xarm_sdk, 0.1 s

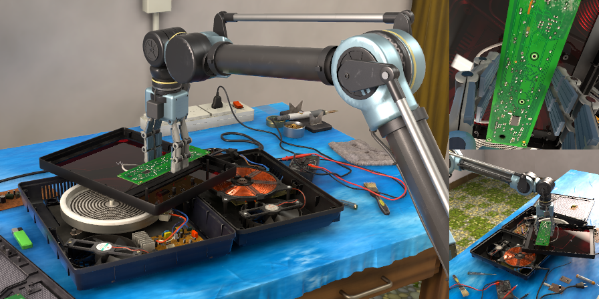R 885 569 119, 1 0 -100, -60 -80 0, 65. Camera -644 451 772, 92 -1 -38, 1 -100 4
arm.set_servo_cartesian([884.9, 569.5, 119.0, -179.9, -0.5, -36.9])
arm.set_gripper_position(459)

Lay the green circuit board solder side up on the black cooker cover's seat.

arm.set_servo_cartesian([883.5, 567.2, 119.4, -179.9, -0.5, -36.9])
arm.set_gripper_position(391)
